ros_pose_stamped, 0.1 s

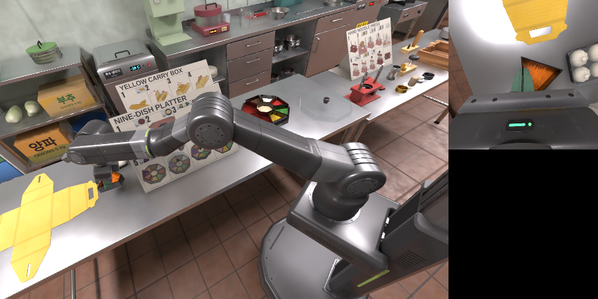R 719 458 75, 14 25 -96, 87 -49 0, 2. Base. Camera 95 496 670, 47 -51 -72, -78 -63 -7
pose: {position: {x: 0.7193, y: 0.4584, z: 0.0748}, orientation: {x: -0.854, y: -0.498, z: -0.127, w: 0.073}}
gripper: {position: 0.0019}
base: {forward: 0.0000, left: 0.0000, turn_left: 0.000}

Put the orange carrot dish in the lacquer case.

pose: {position: {x: 0.7149, y: 0.4561, z: 0.1326}, orientation: {x: -0.854, y: -0.499, z: -0.127, w: 0.073}}
gripper: {position: 0.0000}
base: {forward: -0.0001, left: 0.0001, turn_left: 0.000}
